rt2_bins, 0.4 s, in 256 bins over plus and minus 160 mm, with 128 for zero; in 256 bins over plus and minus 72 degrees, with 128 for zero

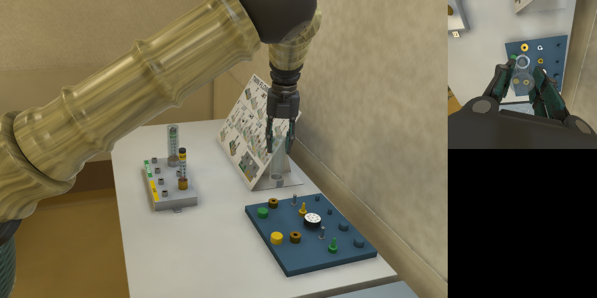R 800 -314 245, 1 -1 -100, 54 -84 1, 35. Base. Camera -102 -822 743, 71 54 -45, 62 -78 3

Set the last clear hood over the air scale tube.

0 107 190 147 128 128 157 187 128 128 128
